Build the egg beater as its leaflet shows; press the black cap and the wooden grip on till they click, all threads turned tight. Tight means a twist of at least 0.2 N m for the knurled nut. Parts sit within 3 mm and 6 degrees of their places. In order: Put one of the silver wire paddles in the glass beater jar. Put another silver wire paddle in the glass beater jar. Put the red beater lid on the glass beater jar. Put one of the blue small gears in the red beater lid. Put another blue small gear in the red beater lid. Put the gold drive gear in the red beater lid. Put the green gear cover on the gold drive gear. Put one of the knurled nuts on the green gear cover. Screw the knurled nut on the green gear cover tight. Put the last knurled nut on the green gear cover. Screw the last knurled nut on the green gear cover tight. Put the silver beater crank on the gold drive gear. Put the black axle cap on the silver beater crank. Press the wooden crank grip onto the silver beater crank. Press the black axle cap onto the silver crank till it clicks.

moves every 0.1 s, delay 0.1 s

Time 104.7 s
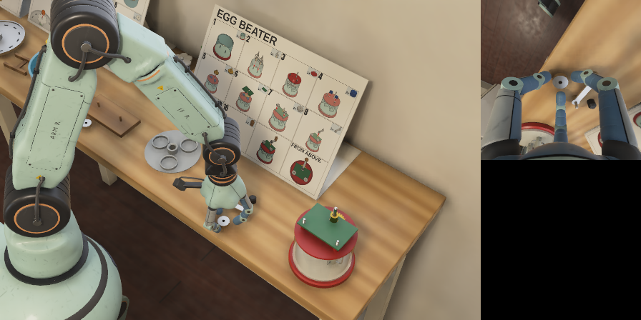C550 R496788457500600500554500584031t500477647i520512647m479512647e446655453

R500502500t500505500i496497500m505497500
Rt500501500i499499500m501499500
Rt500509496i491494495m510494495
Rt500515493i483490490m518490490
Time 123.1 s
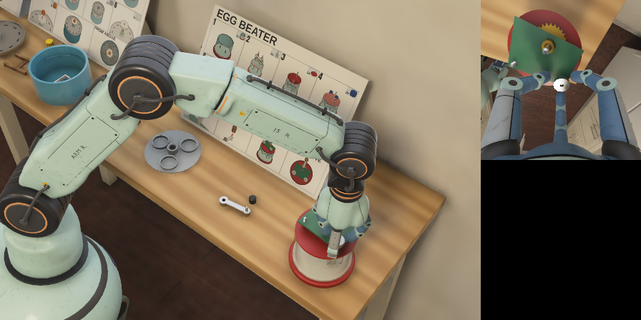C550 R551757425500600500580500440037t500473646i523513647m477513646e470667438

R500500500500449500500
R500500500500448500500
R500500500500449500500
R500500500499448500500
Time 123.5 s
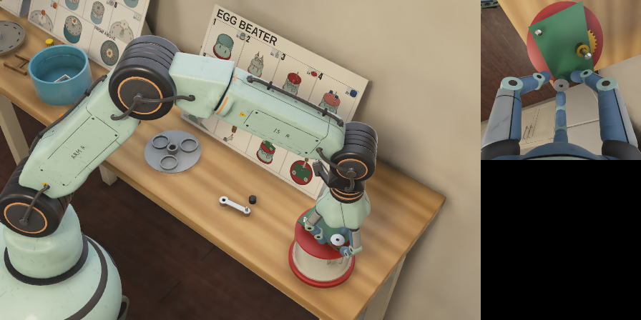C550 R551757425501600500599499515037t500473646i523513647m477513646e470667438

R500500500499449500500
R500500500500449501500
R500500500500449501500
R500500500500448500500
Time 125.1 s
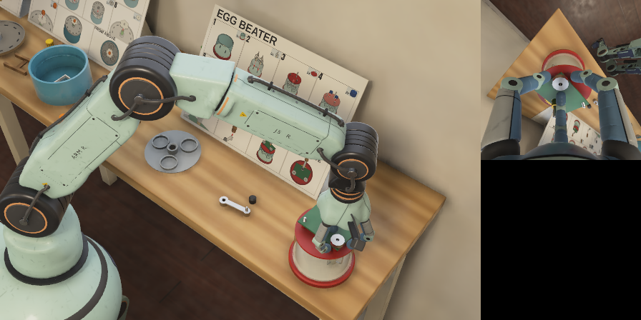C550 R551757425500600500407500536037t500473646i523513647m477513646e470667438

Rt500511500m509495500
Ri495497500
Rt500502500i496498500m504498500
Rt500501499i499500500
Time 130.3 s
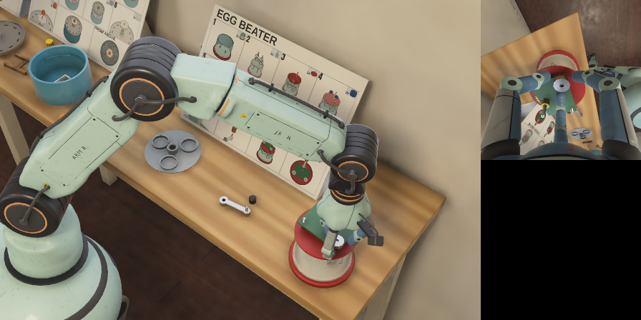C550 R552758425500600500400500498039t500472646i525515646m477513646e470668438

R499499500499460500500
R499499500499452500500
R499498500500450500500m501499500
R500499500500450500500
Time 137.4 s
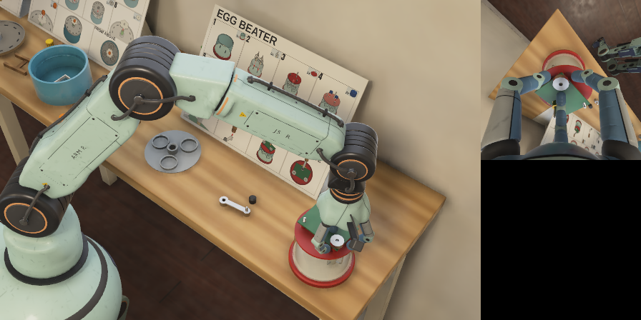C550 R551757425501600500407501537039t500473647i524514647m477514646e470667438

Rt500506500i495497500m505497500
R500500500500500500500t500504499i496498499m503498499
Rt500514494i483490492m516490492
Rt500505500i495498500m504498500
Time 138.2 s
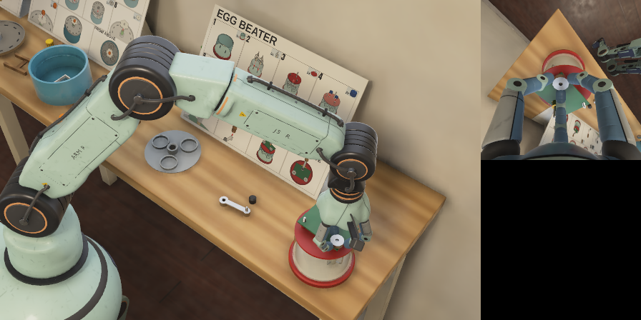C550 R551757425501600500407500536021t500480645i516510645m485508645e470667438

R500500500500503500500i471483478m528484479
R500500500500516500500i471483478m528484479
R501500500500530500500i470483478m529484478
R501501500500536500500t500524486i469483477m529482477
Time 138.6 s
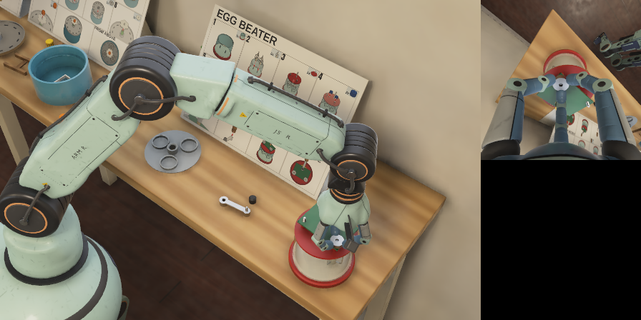C550 R552757425500600500415500552019t500482644i516509644m486509644e470667438

R501501500500537500500i468483476
R501501500500537500500t500525485i467483475m529481476
R502501500500536500500i466483474m529480475
R502501500500536500500t500526484i465483473
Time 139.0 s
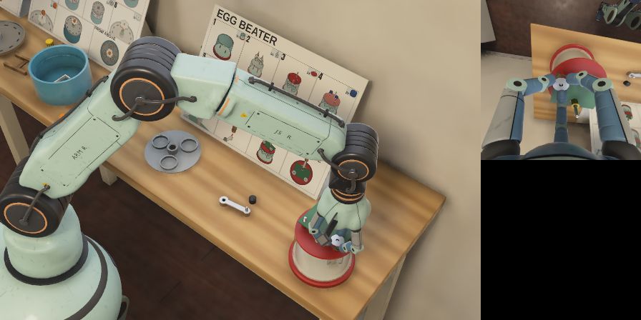C550 R552757425500600500461500592019t500482644i517508644m487510644e471668438

R502501501500537500500
R502501501500537500500
R502501501501537499500i463486473m526479476
R502501501501537499500
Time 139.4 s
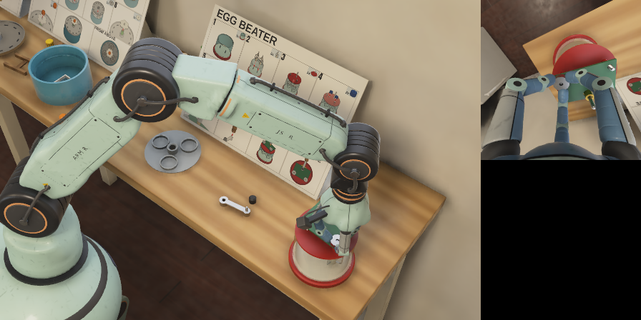C550 R552757425500600500509500600019t500482644i519505644m490511643e471668438

R502501501500534500500i461490473m523476478
R502501502500521500500
Ri459492472m521475478
hold
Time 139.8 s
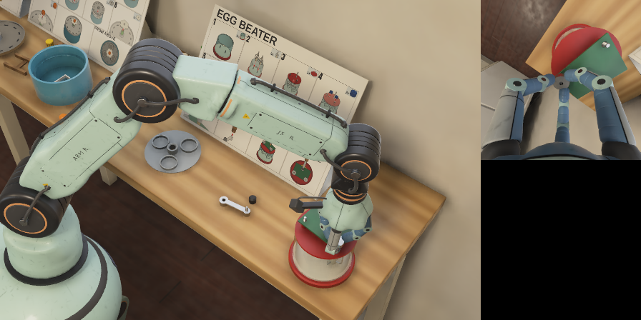C550 R553757425500600500546500589020t500481644i521503644m492511642e471668438

Rt501527483i458494472m519474478
Rt501521488i465492478m518481483
R501500502t500508497i488497496m506493496
R501499502t500499500i501500500m500501500
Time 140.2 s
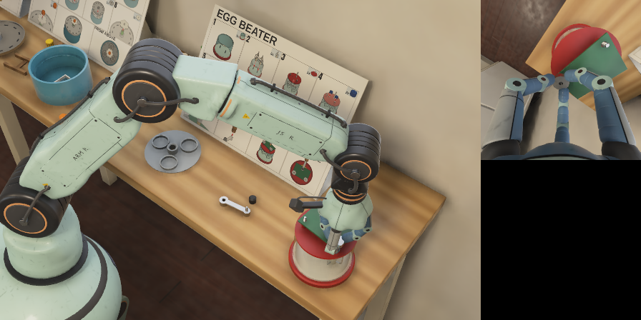C550 R553757425500600500546500589020t500480645i521503644m491511643e471668438

Rt500497500i502502500m497502500
R501500501500501500500t500496499i503503500m496503500
R500500501t500493500i505507501m487504502
Rt500492501i505508501m487503503
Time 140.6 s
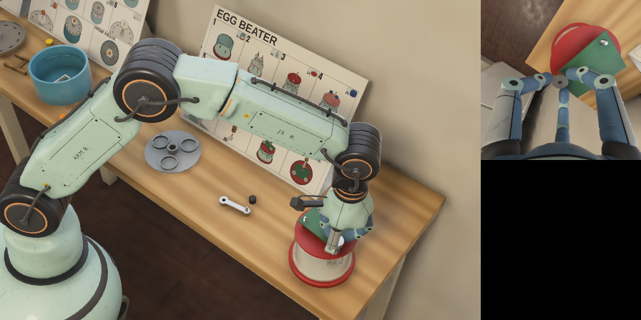C550 R553757425500600500547500588028t500476645i524504645m489513643e471668438

Ri502509502m489501503
Rt500498501i499506501m493500502
Rt500501501
hold
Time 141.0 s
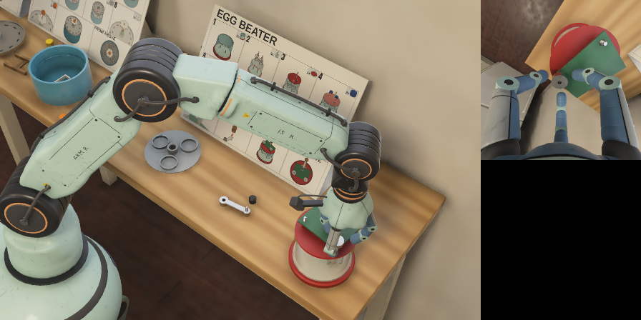C550 R553757425500600500547500588043t500469646i526514646m476515646e471668438

Ri500501500
hold
R500498500t500501500i499500500
R500491500t500505498i494497498m505497498
R498483502t500502500i498499500m501499500
R489478508500499500500t500505498i494497498m506496498
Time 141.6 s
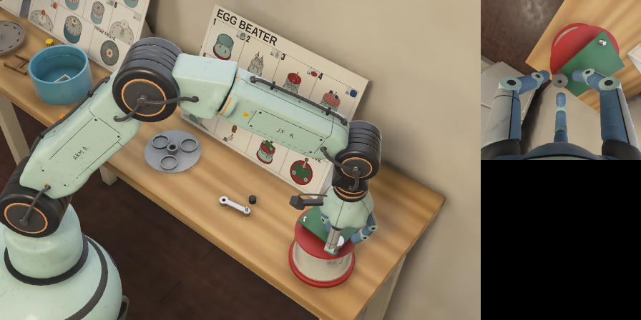C550 R553754425500600500547500588038t500473646i523513646m477513646e470667439

R479477515500496500500t500498501i501501501m498501501
R469482524500491500500t500499501m499501501
R462488530500486500500
R458493531500483500500
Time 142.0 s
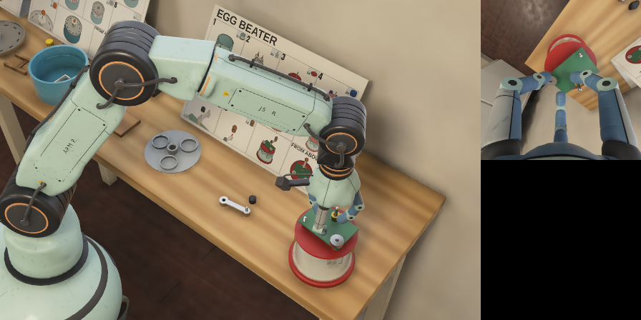C550 R544747432501600500541500591037t500473646i522513646m477513646e461661442

R457496532500483501500
R458498532500483501500
R458500532501483501500
R457502533501483501500
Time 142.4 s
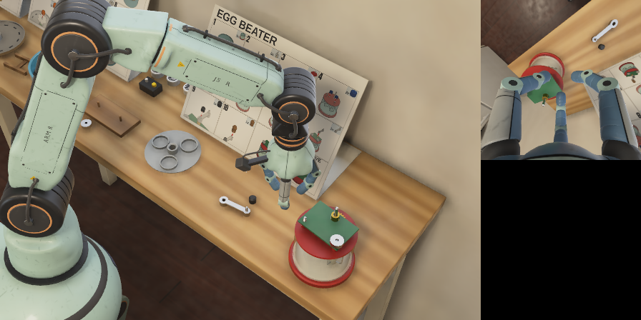C550 R523745447501600499513500599038t500473647i523514646m476514646e439651448

R457503533500483501500
R458504532500484501500
R458505532501484501500
R458505532501483501500
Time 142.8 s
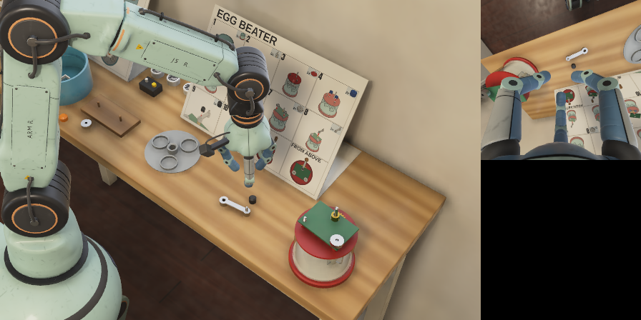C550 R506746459501600499491501600038t500473647i523514646m476514646e427648449

R459506532500483501500
R458507532500483501500
R457507532501483501500
R458507532501483501500
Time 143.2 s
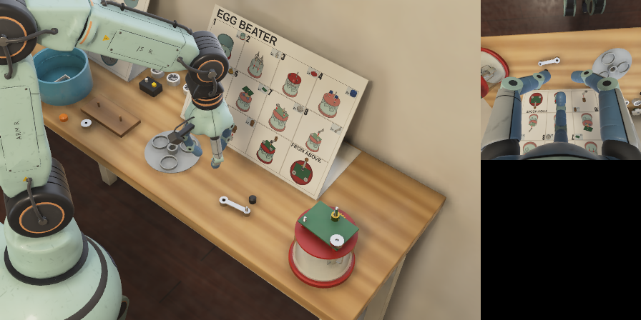C550 R487749473501600499466501594038t500473647i523514646m476514646e415646446

R458508533501483501500
R458509533501483501500
R458510532501484501500
R458510533501483501500
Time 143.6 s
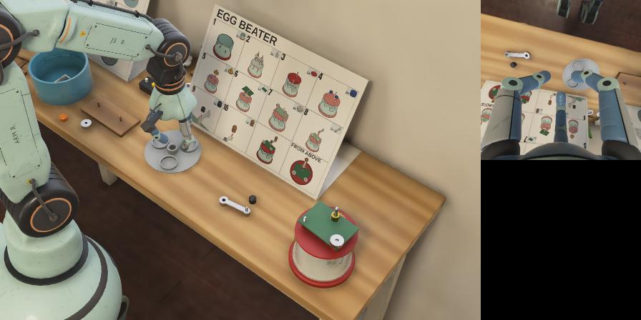C550 R466753488501600500440501580038t500473647i523514646m476514646e410646438

R458511533500483501500
R458512533500483501500
R458512533501483502500
R458512532501484502500
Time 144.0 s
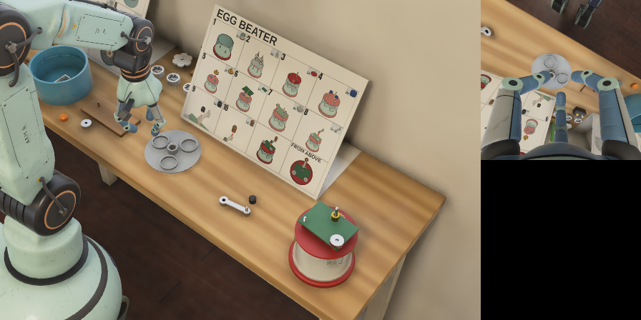C550 R450757500502600499423502564038t500473647i523514646m476514646e414646438

R458514532501484501500
R458515533501483501500
R459516532501483501500
R460517532501483501500
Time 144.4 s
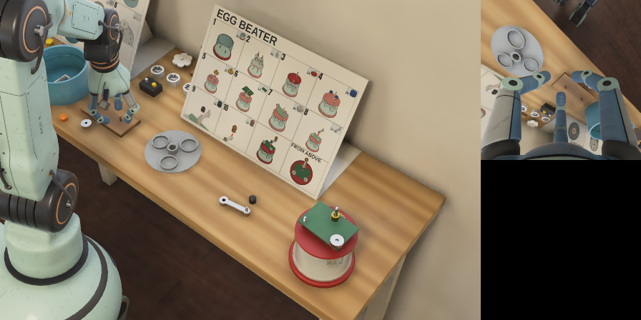C550 R429764515501600500408501540038t500473647i523514646m476514646e420647450

R460519531501484502500
R463522529501490502500
R467524525500495501500
R479522517
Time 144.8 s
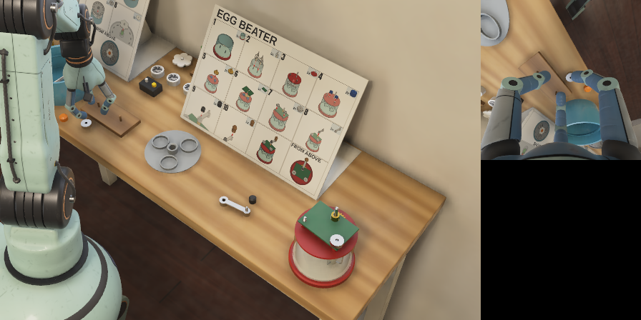C550 R412773528501600500402501522038t500473647i523514646m476514646e418651467

R490518509501499501500
R497510503
hold
R500501500
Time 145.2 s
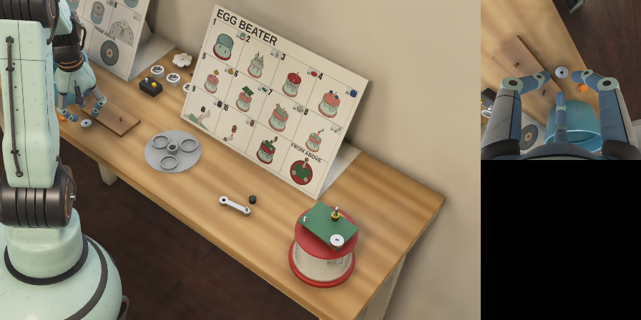C550 R408779531500600500402500520038t500473647i523514646m476514646e417653472

hold
hold
hold
R499509499500496500500t500503499i497498499m503498499
R499518498500493500500t500507497i492495497m508495497
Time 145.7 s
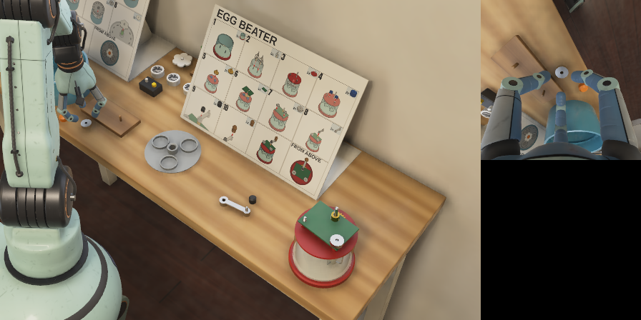C550 R408779531500600500402500519038t500473647i523514646m476514646e417654473

R499520499500494500500t500503499i497498499m503498499
R499518500t500507498i492495497m508495497
R500512500500499500500t500501502i499500502m501500502
R500506500t500501502
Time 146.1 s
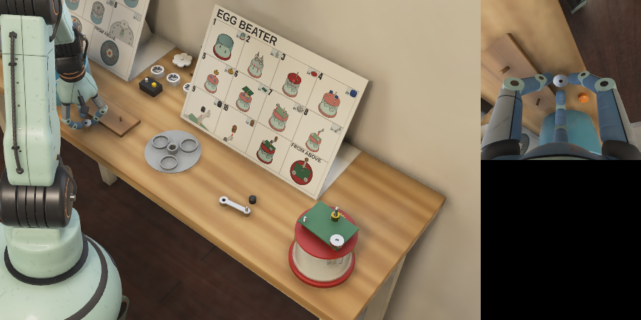C550 R407787531500600500401500512027t500478645i518511645m482510645e417656478

Rt500501500i497498500m502499500
R500501500t500517492i479488488m521488488
Rt500529483i466480474m533480474
Rm532481475
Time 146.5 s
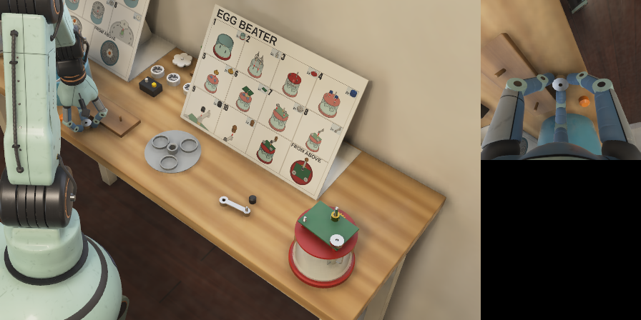C550 R407788531500600500401500512022t500480646i516510645m484509645e417657479

Rt500522489i475485483m525486483
Rt500520490i478486485m524487485
Rt500519490m523488485
Ri478486486m523488486
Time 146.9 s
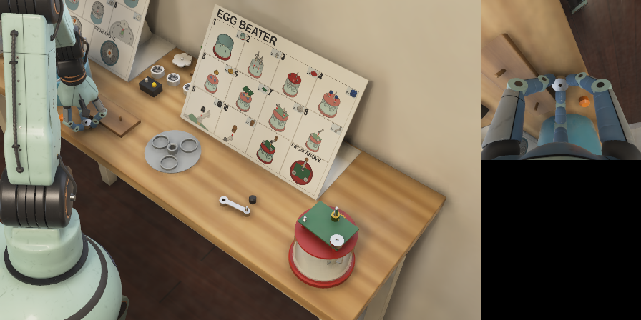C550 R407788531500600500401500512020t500481646i515509645m485508645e417657479

R500498500i479487486m522488486
R502491498t500518491
R506483495
R517477487i479487487m522488487
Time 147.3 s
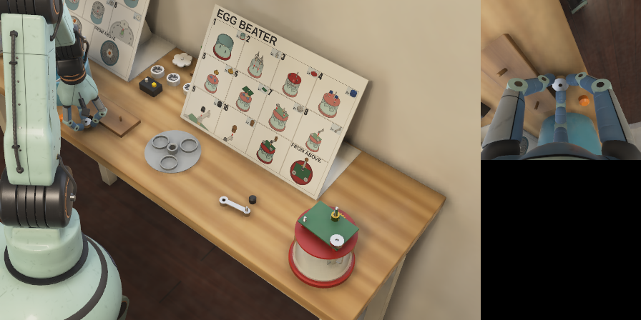C550 R408787530500600500401500512020t500481646i515509645m485509645e417656478

R528473480
R535473475t500519490i478486485m523487485
R538475472500501499500t500522488i475484482m526485482
R539477471t500524487i473483480m528484480
